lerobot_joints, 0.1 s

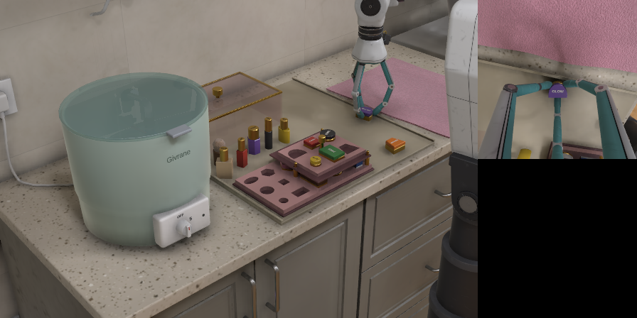R joints 61 68 -74 94 -102 79 52, 477 -376 26, 0 0 -100, -89 46 0, 28, tips 0 -19 199, 18 10 199, -18 11 199. Torso joints 434. Base. Camera -387 1062 879, 58 -63 -51, -75 -66 -4
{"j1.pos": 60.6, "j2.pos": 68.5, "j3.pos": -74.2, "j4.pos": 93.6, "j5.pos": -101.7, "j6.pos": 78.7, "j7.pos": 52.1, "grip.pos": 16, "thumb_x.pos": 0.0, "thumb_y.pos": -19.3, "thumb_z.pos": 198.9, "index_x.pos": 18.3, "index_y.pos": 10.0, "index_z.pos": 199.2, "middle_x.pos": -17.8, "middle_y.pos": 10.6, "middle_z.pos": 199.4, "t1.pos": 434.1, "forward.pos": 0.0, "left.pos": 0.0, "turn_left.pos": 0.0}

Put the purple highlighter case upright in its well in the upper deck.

{"j1.pos": 61.4, "j2.pos": 68.9, "j3.pos": -73.7, "j4.pos": 94.4, "j5.pos": -101.3, "j6.pos": 79.9, "j7.pos": 52.4, "grip.pos": 7, "thumb_x.pos": 0.0, "thumb_y.pos": -5.2, "thumb_z.pos": 194.7, "index_x.pos": -0.2, "index_y.pos": -0.5, "index_z.pos": 192.5, "middle_x.pos": 1.8, "middle_y.pos": -1.4, "middle_z.pos": 191.7, "t1.pos": 434.1, "forward.pos": 0.1, "left.pos": -0.1, "turn_left.pos": 0.0}
